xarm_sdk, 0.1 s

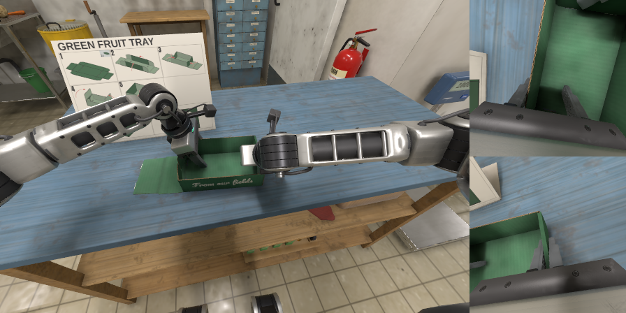R 471 -120 32, 67 -3 -74, -4 -100 0, 7. L 506 36 21, 14 -32 -94, -99 4 -16, 60. Base. Head -7 47. Camera 118 -10 412, 68 -9 -73, -13 -99 0
right.set_servo_cartesian([471.1, -120.4, 31.5, 179.9, -42.2, -2.4])
right.set_gripper_position(55)
left.set_servo_cartesian([506.5, 36.3, 21.2, -170.1, -17.8, -95.6])
left.set_gripper_position(460)
base.move(0.0, 0.0, 0.0)
head.move(-7.4, 46.6)

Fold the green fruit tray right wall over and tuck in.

right.set_servo_cartesian([471.8, -120.3, 31.0, 180.0, -42.2, -2.5])
left.set_servo_cartesian([506.1, 36.0, 12.5, -169.7, -17.6, -95.7])
left.set_gripper_position(462)
